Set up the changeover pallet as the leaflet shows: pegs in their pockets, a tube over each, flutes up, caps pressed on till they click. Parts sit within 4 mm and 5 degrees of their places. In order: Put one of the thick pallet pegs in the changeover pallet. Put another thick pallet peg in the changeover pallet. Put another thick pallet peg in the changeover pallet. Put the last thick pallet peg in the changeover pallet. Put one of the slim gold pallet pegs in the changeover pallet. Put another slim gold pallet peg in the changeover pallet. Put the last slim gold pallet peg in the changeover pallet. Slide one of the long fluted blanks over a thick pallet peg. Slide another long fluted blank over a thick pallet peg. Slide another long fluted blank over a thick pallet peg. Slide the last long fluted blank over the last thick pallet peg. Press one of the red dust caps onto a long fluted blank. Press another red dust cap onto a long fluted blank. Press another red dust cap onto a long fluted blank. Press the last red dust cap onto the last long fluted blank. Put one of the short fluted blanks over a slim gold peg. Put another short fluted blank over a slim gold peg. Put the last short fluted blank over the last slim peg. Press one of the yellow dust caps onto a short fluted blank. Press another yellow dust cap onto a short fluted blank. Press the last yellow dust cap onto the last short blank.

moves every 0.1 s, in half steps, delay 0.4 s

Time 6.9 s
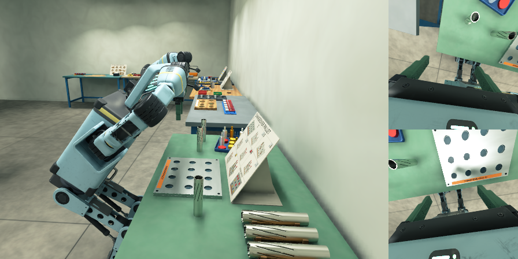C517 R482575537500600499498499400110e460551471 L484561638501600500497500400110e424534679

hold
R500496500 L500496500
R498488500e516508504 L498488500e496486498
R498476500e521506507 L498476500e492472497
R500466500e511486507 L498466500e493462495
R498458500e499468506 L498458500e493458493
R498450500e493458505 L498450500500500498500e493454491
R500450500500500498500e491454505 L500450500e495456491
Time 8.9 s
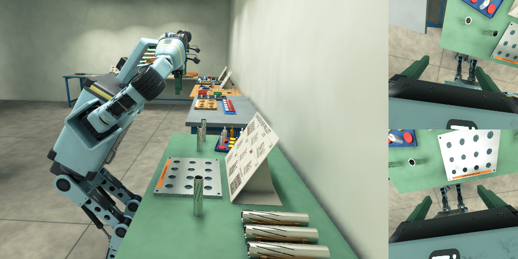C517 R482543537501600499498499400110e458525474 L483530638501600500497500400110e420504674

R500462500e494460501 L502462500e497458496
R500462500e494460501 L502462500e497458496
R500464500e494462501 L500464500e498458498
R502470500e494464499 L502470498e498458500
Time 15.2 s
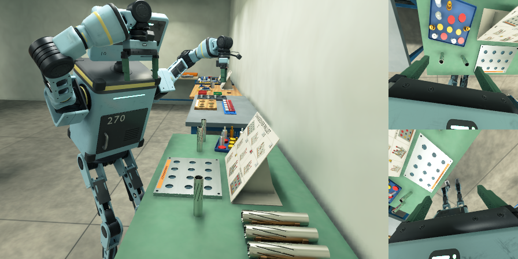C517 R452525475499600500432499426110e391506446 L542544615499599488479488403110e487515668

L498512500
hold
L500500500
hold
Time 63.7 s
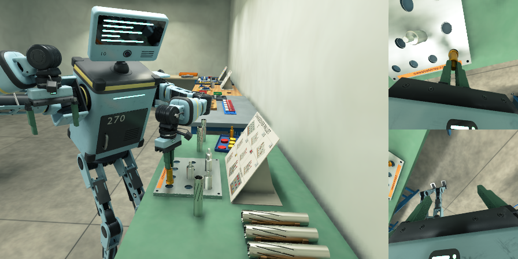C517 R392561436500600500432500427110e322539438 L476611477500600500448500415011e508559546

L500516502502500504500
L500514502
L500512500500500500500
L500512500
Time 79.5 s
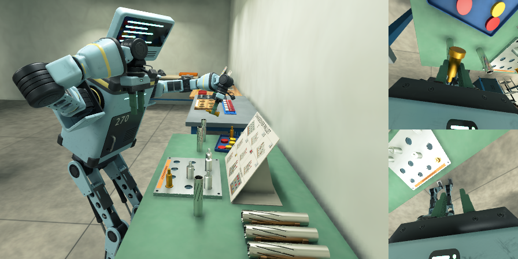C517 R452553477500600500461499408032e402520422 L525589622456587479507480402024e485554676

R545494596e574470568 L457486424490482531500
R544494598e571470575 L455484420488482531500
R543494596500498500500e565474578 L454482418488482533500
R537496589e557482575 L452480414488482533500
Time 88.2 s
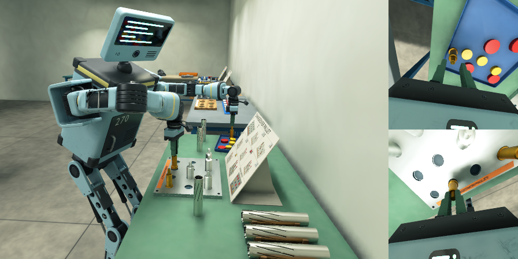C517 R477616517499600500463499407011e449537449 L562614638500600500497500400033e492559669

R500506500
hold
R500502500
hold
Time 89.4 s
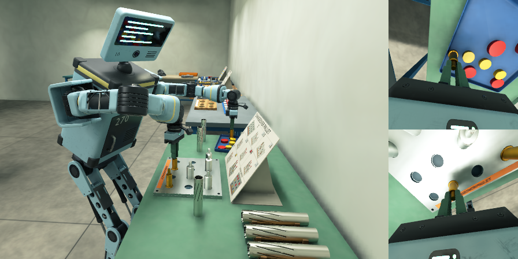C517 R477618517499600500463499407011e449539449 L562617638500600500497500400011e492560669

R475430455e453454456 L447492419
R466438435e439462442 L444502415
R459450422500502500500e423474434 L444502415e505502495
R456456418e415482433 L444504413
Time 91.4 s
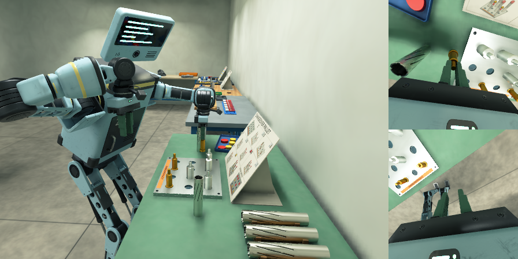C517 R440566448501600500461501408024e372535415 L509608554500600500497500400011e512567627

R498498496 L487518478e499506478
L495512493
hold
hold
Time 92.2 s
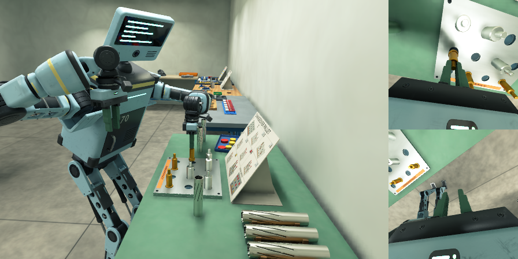C517 R435561438500600500461500408024e368536415 L498611536500600500497500400011e513566611

L502514498
L498514500
L500514500
L500518500
L500520500
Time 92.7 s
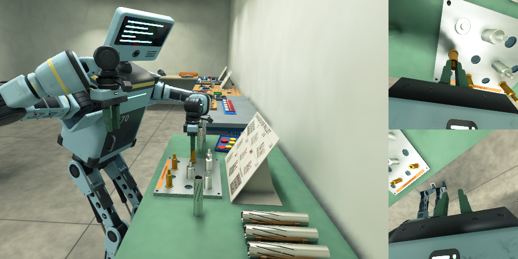C517 R435561438500600500461500408024e368536415 L499614536501600500497500400011e513568611

L500522500
hold
hold
hold
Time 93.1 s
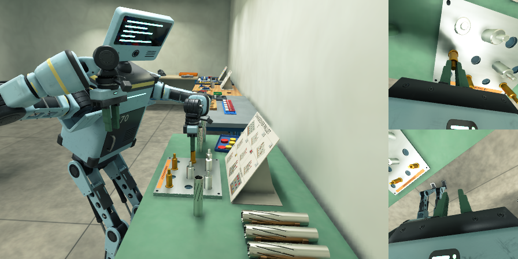C517 R435561438500600500461500408024e368536415 L499615536501600500497500400011e513568611

L504506500
L504492500
L502482500
L500476500
L498484502
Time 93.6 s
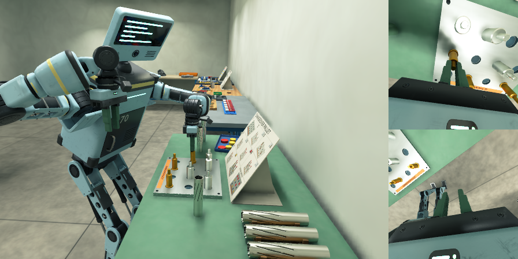C517 R435561438500600500461500408024e368536415 L499615536501600500497500400011e513568611

hold
hold
hold
L502508500
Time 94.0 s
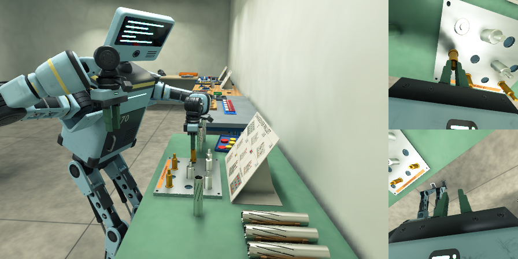C517 R435561438500600500461500408024e368536415 L499611536501600500497500400011e513566611

L502518500500500498500
L502520500
L500514498
L500512498
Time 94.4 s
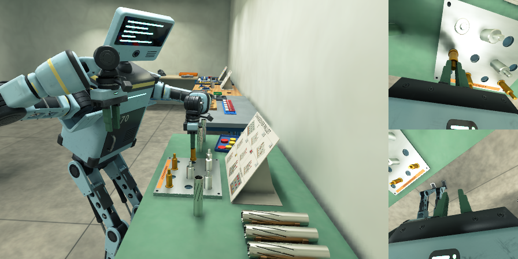C517 R435561438500600500461500408024e368536415 L499612536501600500497500400011e513567611

L500514500
L500518500
L500522500
hold
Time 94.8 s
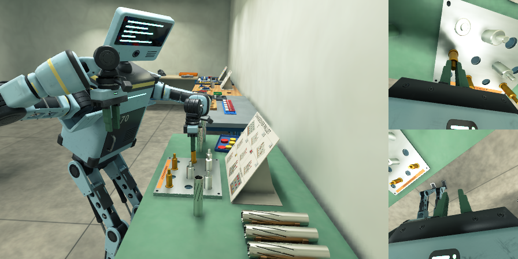C517 R435561438500600500461500408024e368536415 L500615536502600500497500400011e513568611

hold
L500508500
L500498500500500502500
L498494500500500504500
L498494500499500506500
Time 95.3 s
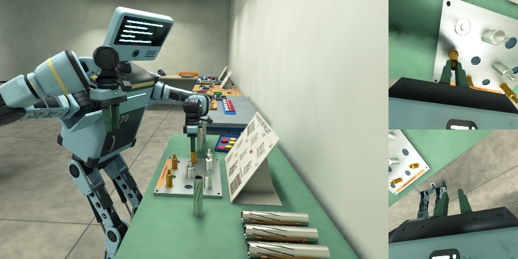C517 R435561438500600500461500408024e368536415 L499615536502600500497500400011e513568611

L498496500
L498498500500500502500
hold
hold
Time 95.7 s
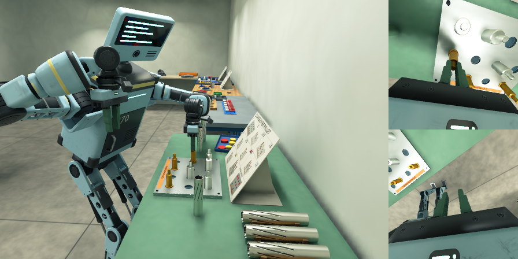C517 R435561438500600500461500408024e368536415 L499614536499600500497500400011e513568611

L500504500
L500508500
L500510500
L500510500
L500514500
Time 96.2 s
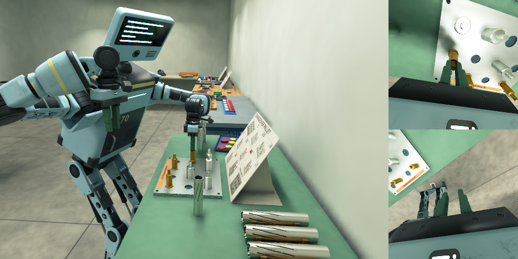C517 R435561438500600500461500408024e368536415 L499614536499600499497499400011e513569611

L500518500
hold
hold
L502510500e502498502
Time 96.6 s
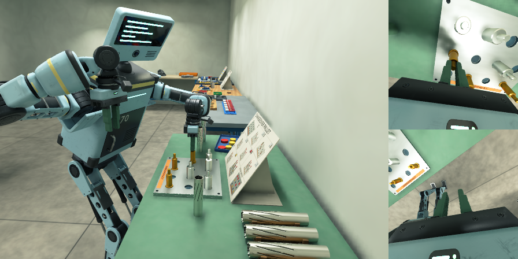C517 R435561438500600500461500408024e368536415 L499615536499600499497499400011e513569611

L502504500
L500502500
hold
L498502500
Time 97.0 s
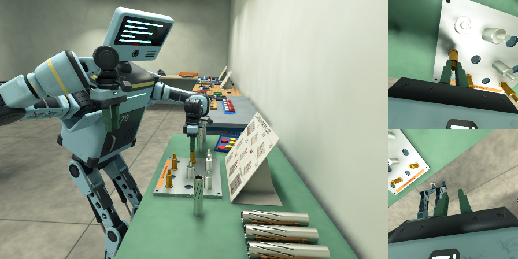C517 R435561438500600500461500408024e368536415 L499615536499600500497499400011e513568611

L498504502
L498506502
L498510500
L498514500
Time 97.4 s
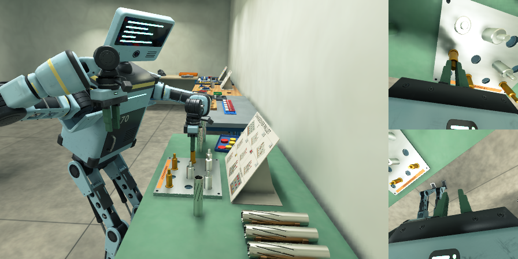C517 R435561438500600500461500408024e368536415 L499615536499600499497499400011e513568611

L498516500
hold
L500516500
hold
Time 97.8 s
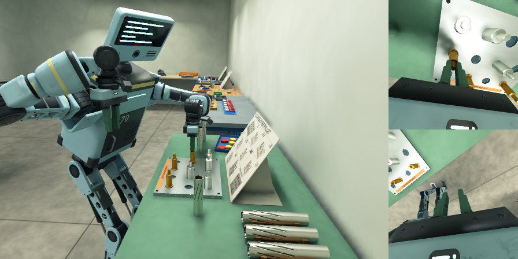C517 R435561438500600500461500408024e368536415 L499615536500600499497499400011e513568611

hold
L502504500
L502494500
L502492500501500506500
L502492500501500508500
hold
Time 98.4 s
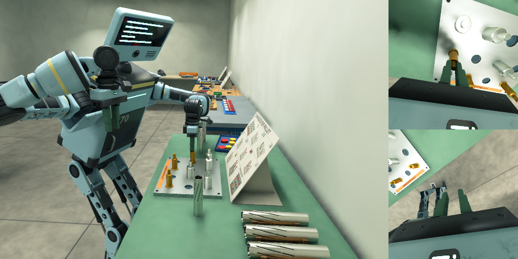C517 R435561438500600500461500408024e368536415 L498615536500600500497500400011e513568611

L500500500
hold
hold
L500502500
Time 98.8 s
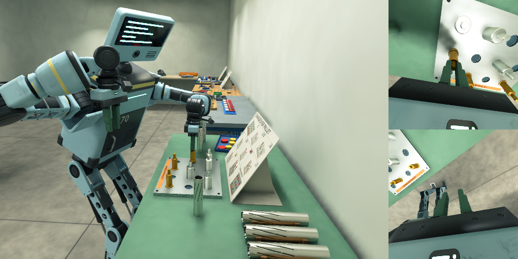C517 R435561438500600500461500408024e368536415 L499614536495600500497500400011e513568611

L500506500
L500508500
L500508500
L500510500
L500512500
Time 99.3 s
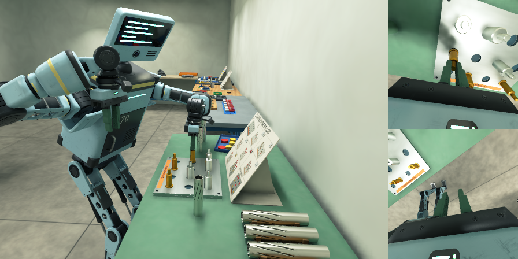C517 R435561438500600500461500408024e368536415 L499614536495600500497500400011e513569611

hold
L500502500
hold
hold
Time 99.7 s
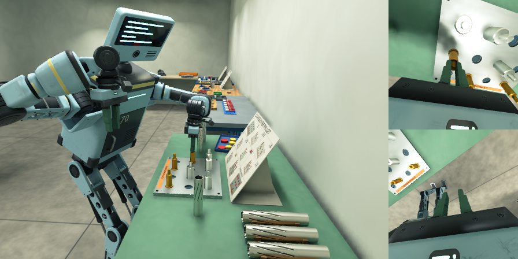C517 R435561438500600500461500408024e368536415 L499616536495600500497500400011e513570611

R500500500 L500502500500500500513
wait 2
L500500500
L500488500
L500468500
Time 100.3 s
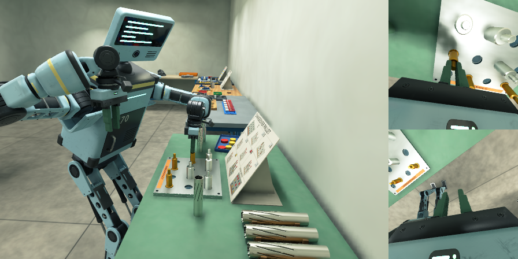C517 R435561438500600500461500408024e368536415 L499617536495600500497500400020e513570611

L500450500
L500444500
L500450500
L500464500
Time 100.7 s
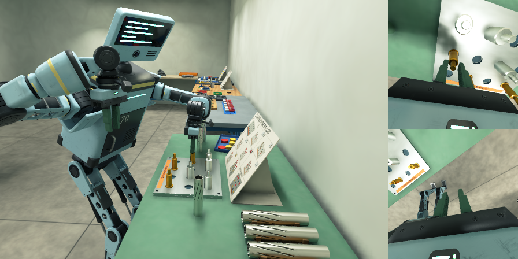C517 R435561438500600500461500408024e368536415 L499614536495600500497500400024e513568611

L500478500
hold
hold
hold
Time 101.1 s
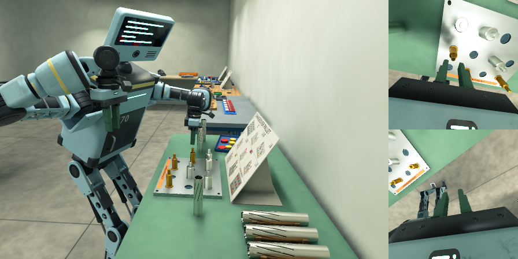C517 R435561438500600500461500408024e368536415 L499604536495600500497500400024e514563610

hold
B501497502
B502493505
B503490508
B504487510
B504484512
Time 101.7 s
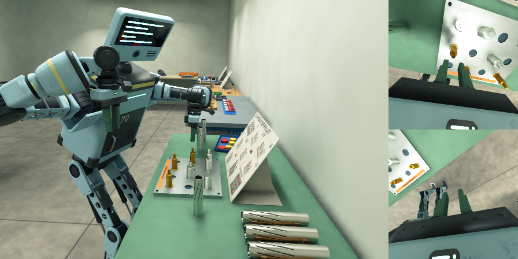C517 R435560438500600500461500408024e368536415 L499602536495600500497500400024e514563610

B505481514
B506478517
B507475519
B508473521
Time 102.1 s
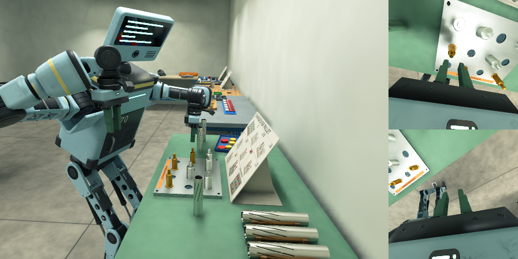C517 R438561433500600500464500407024e372536408 L499602533495600500500500400024e511563608

B509471523
B509469524
B510467525
B510466527
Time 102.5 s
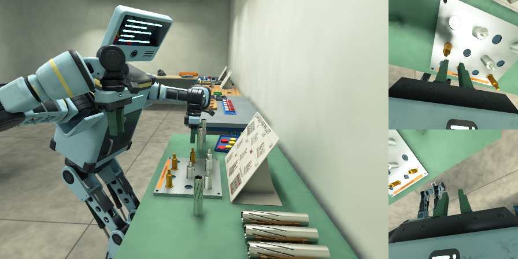C517 R443561426500600500469500405024e379536396 L499602529495600499505500400024e507563603

B511465528
B511463528
B511462529
B511462529
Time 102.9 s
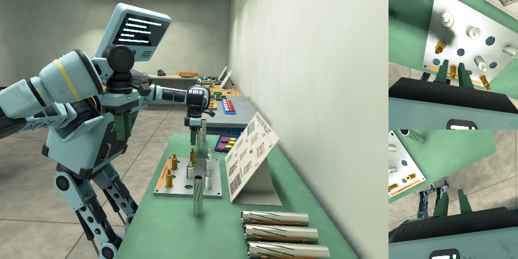C517 R453561414500600500477500403024e391536380 L499602521495600499514500401024e502563597

B512462529
B511463529
L502500500 B511463529
B511464528
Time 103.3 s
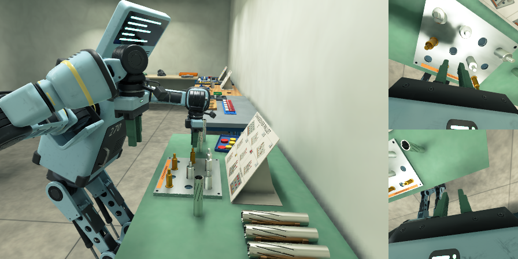C517 R463561404500600500485500401024e405536364 L501602515495600499521500402024e496563589

B511465527
B510466526
B510467526
B509469524
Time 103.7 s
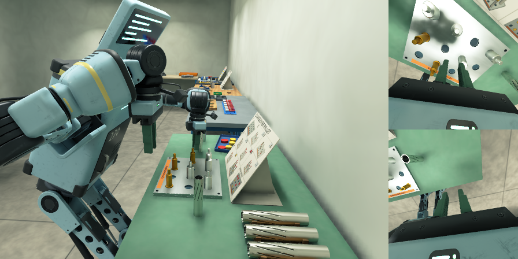C517 R475561394500600500494500400024e421536348 L503602507495600498530500405024e492563581

B508471522
B507474520
B507477518
B506479516
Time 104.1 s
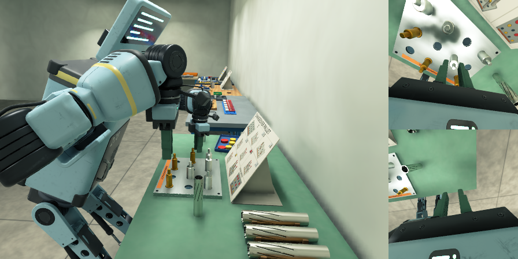C517 R487561385500600500502500400024e436536336 L505602500495600498538500407024e488563574

B505482514
B505485512
B504488510
B502491507
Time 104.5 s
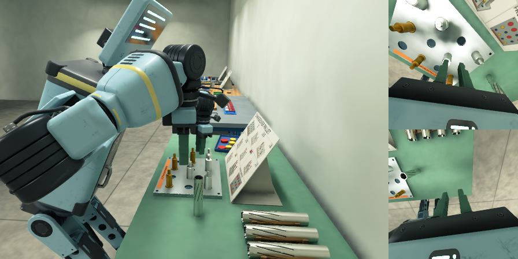C517 R496561380500600500508500400024e448536328 L507602496495600498543500410024e486563568

B501494504
hold
hold
hold
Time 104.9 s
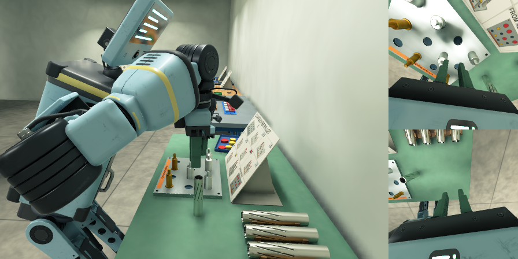C517 R501561377500600500511500401024e454536324 L509602493495600497546500411024e485563565

hold
hold
R517500510500502500533 L495476511500506500500e496468514
R535502524 L488452529500514498500e490442529
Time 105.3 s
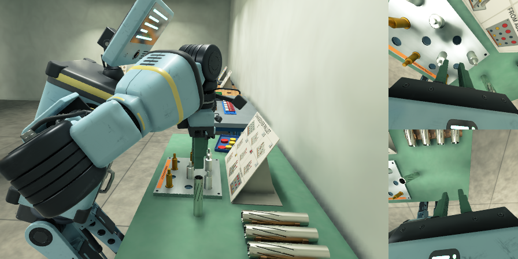C517 R502561376500600500512500401024e455536323 L509602493496600497547500412024e485563565

R552522539500504500500 L482440552500522496500e476430549
R563548546500506500500 L473442573502528498500e460442564
R569558549500506500500 L470442583502526498500
R569560549500506500500 L467450587502522498500e439464571
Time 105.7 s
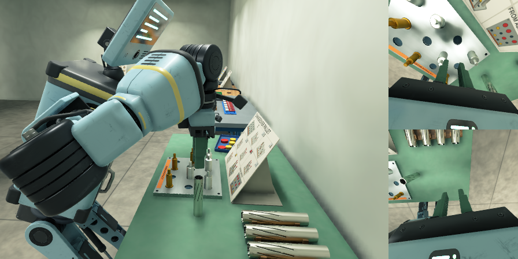C517 R504561378500600500511500401040e458534325 L508598494496600498544500410024e484556568

R569562549500506498500 L465454590500516500500e429460570
R569560549500504498500 L465456590500510500500
R569562549502504498500 L465458590502508500500
R569562549502506498500 L465460590502508500500
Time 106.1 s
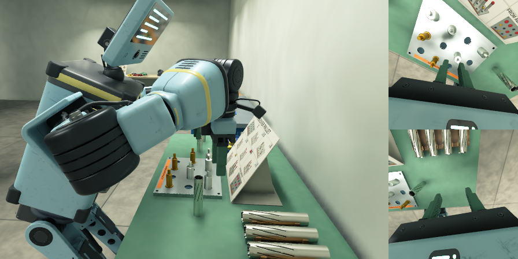C517 R520573389499600499506500400057e470532332 L501584513499600499524500403024e473546583

R569562549500506498500e556508553 L465460590
R567562548500506500500e555508557 L465462592500504500500
R569560549500506498500 L465462592500504500500
R569560549500506498500 L465462588502504500500
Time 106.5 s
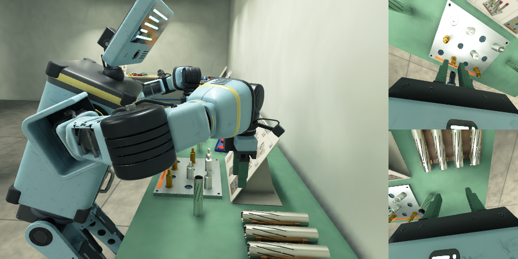C517 R533585398499600500503500400057e484534342 L494576531499600500517500402024e455542597

R569560547 L468464581502504500500
R567560546500504498500 L473470571e436498514
R559558542500506498500 L481478554500502502500e449488508
R550552534 L488486535e467488504
